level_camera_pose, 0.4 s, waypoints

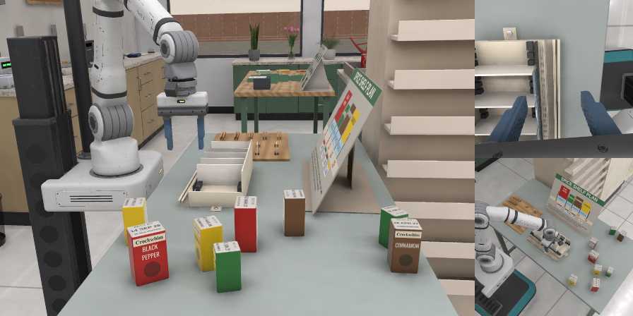R -130 284 1029, 1 100 0, -100 1 4, 63. Base. Camera 418, -1 30 95, 100 2 0
R468571507501600500400501504063 B500500500

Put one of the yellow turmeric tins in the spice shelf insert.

R456572470500600500400500496063
